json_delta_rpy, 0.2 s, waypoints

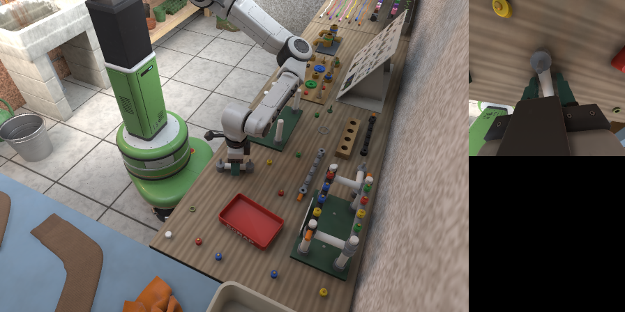R 601 -328 16, -1 0 -100, 40 -91 -1, 39. Base. Camera 895 -963 837, -29 61 -74, 90 43 1

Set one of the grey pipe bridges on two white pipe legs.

{"arm": {"position": {"x": -0.8, "y": -0.3, "z": 0.6}, "grip": 0.35}, "base": {"forward": 0.1, "left": 0.0, "turn_left": 0.0}}
